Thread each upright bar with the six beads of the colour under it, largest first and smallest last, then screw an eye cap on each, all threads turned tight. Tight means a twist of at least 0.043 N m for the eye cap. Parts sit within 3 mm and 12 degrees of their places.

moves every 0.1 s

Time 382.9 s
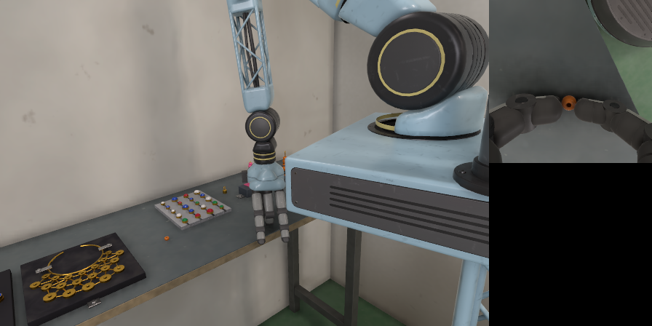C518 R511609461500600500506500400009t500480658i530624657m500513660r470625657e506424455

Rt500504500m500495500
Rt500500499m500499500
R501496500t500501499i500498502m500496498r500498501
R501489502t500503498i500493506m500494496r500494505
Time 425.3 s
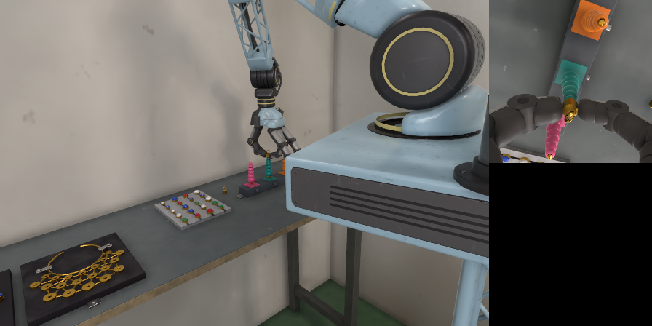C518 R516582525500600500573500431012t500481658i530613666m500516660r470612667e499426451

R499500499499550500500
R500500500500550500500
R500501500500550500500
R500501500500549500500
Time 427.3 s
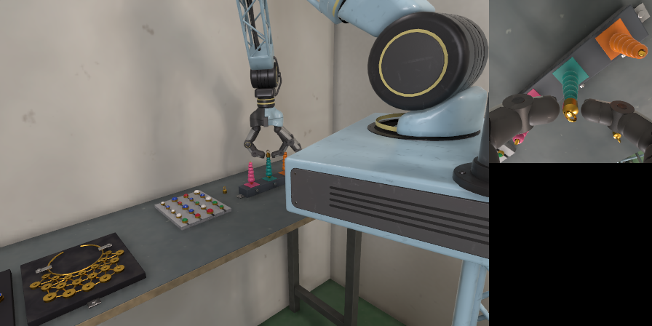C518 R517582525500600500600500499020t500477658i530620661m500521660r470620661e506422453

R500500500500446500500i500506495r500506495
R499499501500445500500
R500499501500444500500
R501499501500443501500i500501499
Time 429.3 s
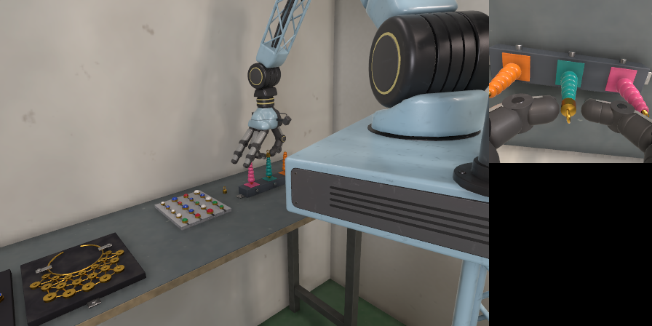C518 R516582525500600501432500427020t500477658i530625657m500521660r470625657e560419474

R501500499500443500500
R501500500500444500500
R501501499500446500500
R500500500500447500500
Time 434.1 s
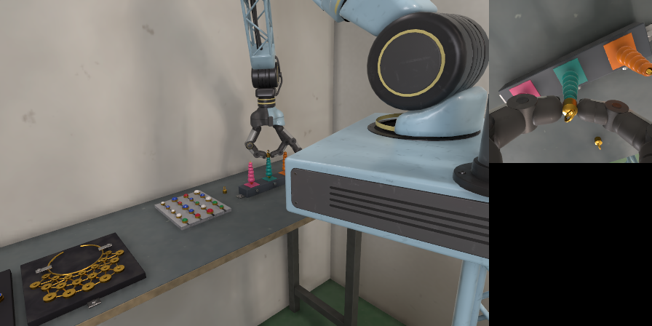C518 R517582525499600500599501514012t500481658i530613667m500516660r470612667e510421455

R499500500500547500500
R500500500500527500500
R500500500500509500500
hold
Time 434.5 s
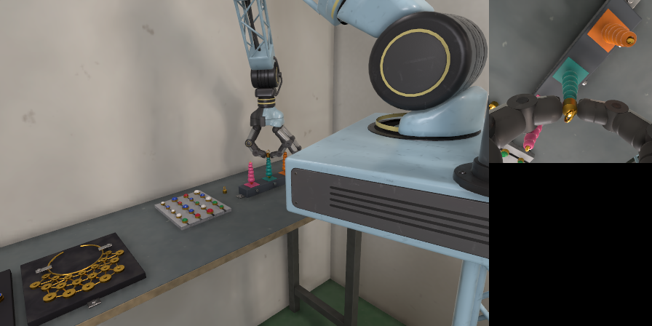C518 R516582525499600500595500470012t500481658i530613667m500516660r470612666e504424453

hold
R500500499500502500500
R500500500500506500500t500503498m500494497r500501500
R500500499500515500500t500506497i500497502m500489495r500497502
R500500499500523500500t500508495i500494504m500486492r500493504
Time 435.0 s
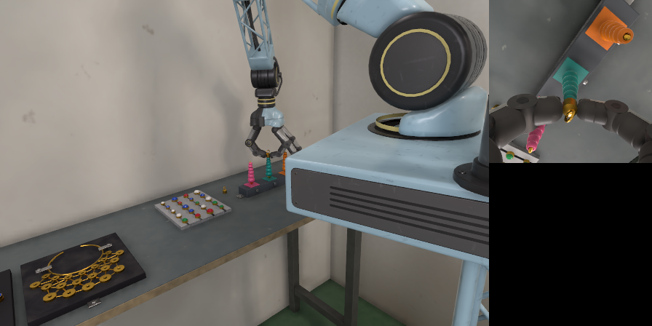C518 R516582525499600500592501462010t500481658i530612667m500515660r470612666e503424452

R500500500500528499500t500508496i500492505r500492505
R499500500500529499500i500492505m500486493r500492505
R499500500500529500500t500508496i500493504r500493504
R500499500500529500500i500494503r500492504
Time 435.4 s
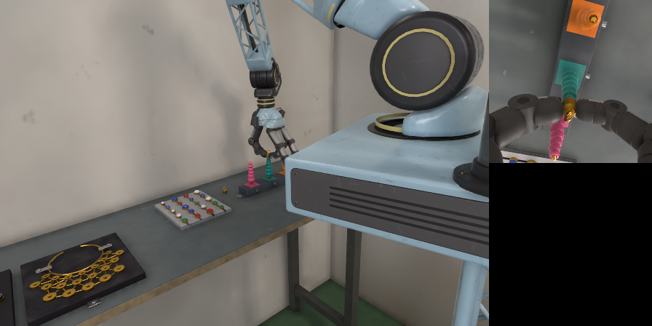C518 R516582525500600500570500429009t500482658i530603672m500514659r470603672e497427449

R500500500500528500500r500492504
R500500500500528500500i500496502
R500500500500529500500i500496502
R500500500499529500500
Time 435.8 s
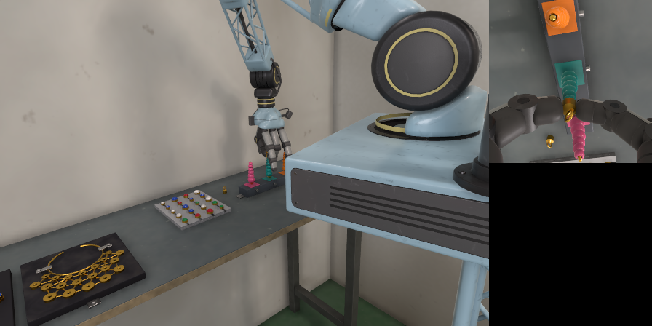C518 R516582525500600500537500407009t500482658i530598675m500514659r470596676e492431447

R500500500499529500500
R500500500500527500500i500498501m500487493
R501500500500518500500
hold
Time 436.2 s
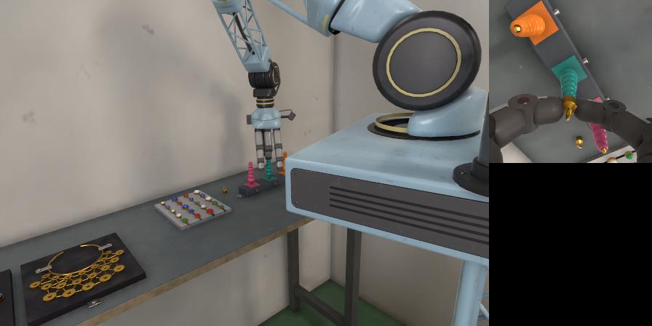C518 R515582525500600500502500400008t500482658i530596676m500513659r470595676e487434445

hold
hold
R502499500t500504498m500493497
R502497500t500501500m500499500
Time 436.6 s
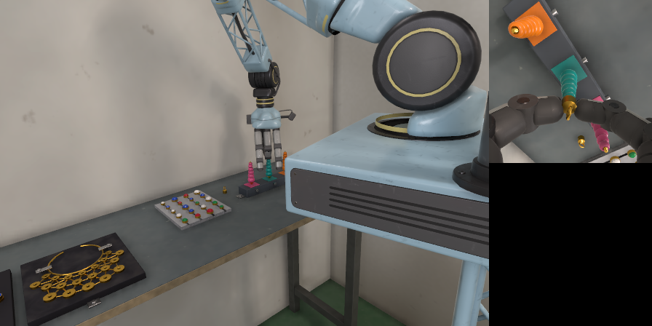C518 R515582525500600499501499400009t500481658i530596676m500513660r470595676e487434445

R502490500t500499500m500501500
R502481500500497500500
R500464499501486500500t500499499m500500499
R497452499501472500500t500497500i500510495m500504500r500510495
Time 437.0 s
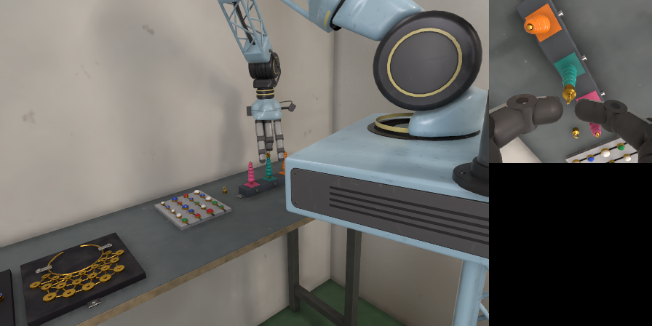C518 R516572525500600500513500401011t500480658i530596676m500514660r470595676e489429442

R491448498500461500500t500493500i500517490m500508500r500517491
R485453498500456500500t500493500i500521487m500509500r500517490
R474464497500454500500t500495500i500519487r500516489
R467476495500454500500i500513490r500514489
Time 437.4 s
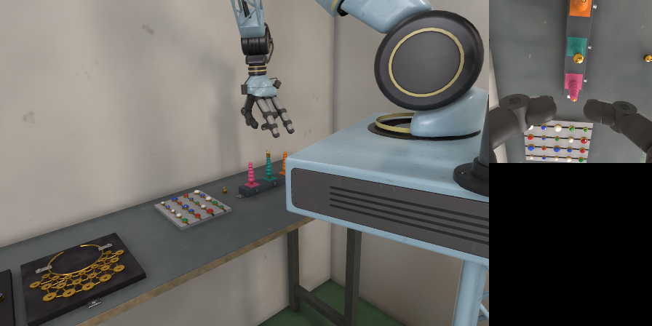C518 R508555523499600500568500426026t500474658i530619662m500523660r470615665e499415434

R462492493500454500500i500508493r500511491
R462506493500455500500
R464516494500455500500r500504497
R467522495500455500500
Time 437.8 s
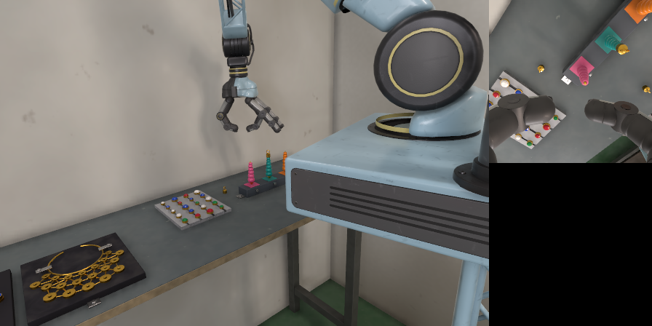C518 R494558520500600500598500481027t500473658i530624657m500524660r470625657e501412433

R471527495500455501500
R475530496500454501500
R478533496501454501500
R480536496501455501500i500501500
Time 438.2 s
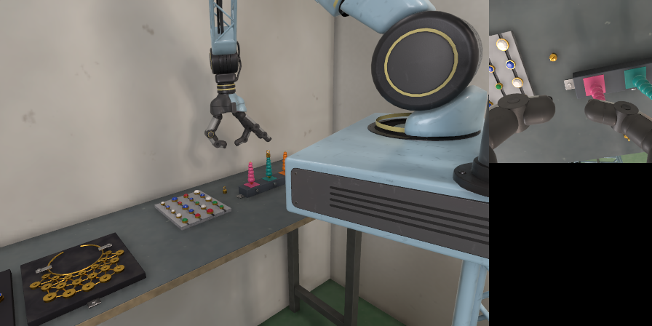C518 R485568519500600499593500537027t500473658i530624657m500524660r470625657e501416440

R482538496501455501500
R485540497500455501500
R488543498500455501500
R490545498501456501500
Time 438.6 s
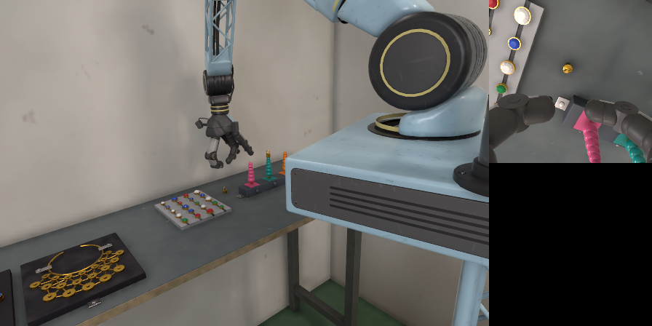C518 R478585517500600499553501585027t500473658i530625657m500524660r470625657e502424450

R493542499501462501500
R496535499501469501500
R499526500500479500500
R500518499500486500500
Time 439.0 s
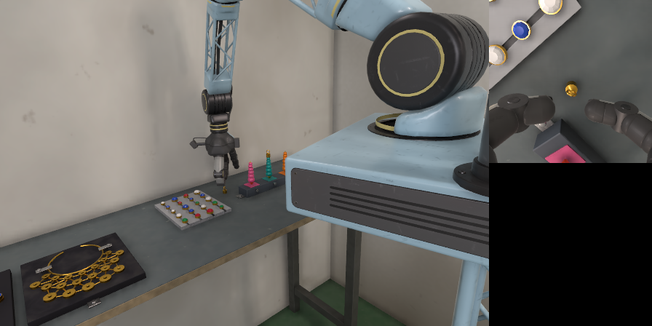C518 R476600517500600499508501600027t500473658i530625657m500524660r470625657e503432460

R500509500
hold
hold
R500500500500500500500
hold
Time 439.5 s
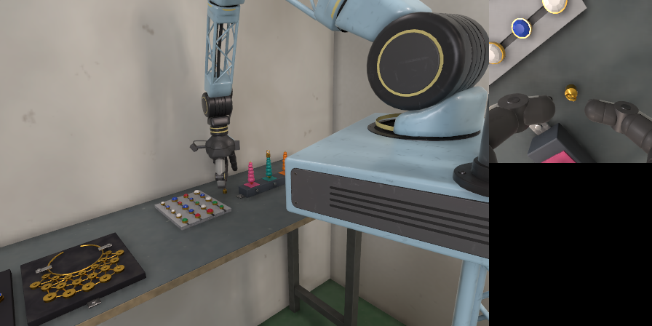C518 R476602516500600500504500600027t500473658i530625657m500524660r470625657e503434461

R501506501t500504500m500497500
R501517501500499500500t500505500m500495500
R501523502t500505500
R501520502t500504500m500495500
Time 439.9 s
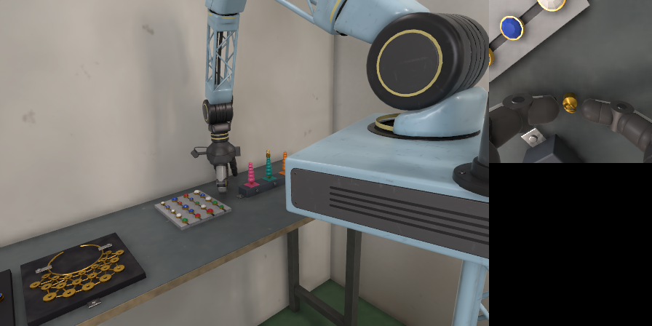C518 R476608517500600499503501600019t500478658i530625657m500520660r470625657e502438464

R501511501t500503500m500495500
Rt500503500
R500501500t500503500m500495501
R500501500t500504500m500495500
Rt500500499i500499501m500498499r500499501
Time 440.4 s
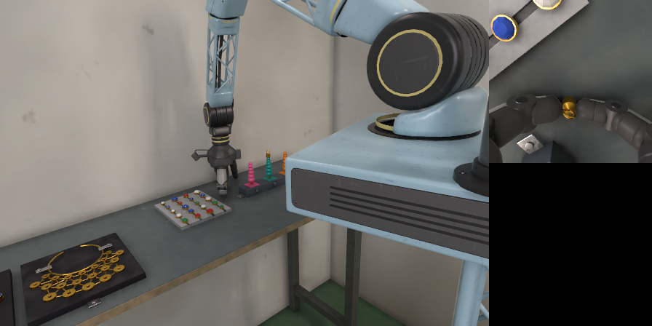C518 R477610517500600500503500600012t500480659i530625657m500515661r470625657e501440465

Rt500502498i500495505m500496497r500495504
Ri500493506m500495497r500493506
R500499499t500504498i500492506m500494497r500493506
R501491499i500490508r500492506
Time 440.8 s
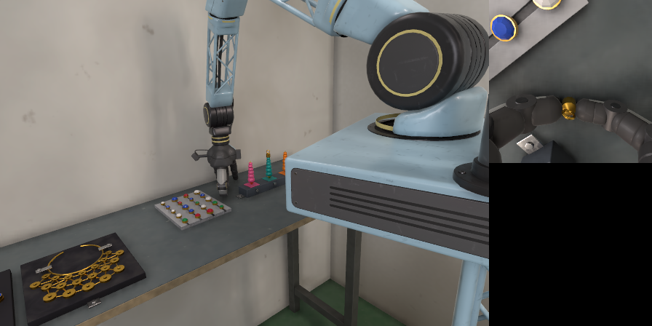C518 R477610517500600500503500600011t500480657i530617663m500514659r470619662e501440465

R503481497500500500500i500491507r500492506
R508464492i500494504r500492506
R512452487500498500500i500497502r500492505
R514454486500485500500t500503499i500498501r500492505
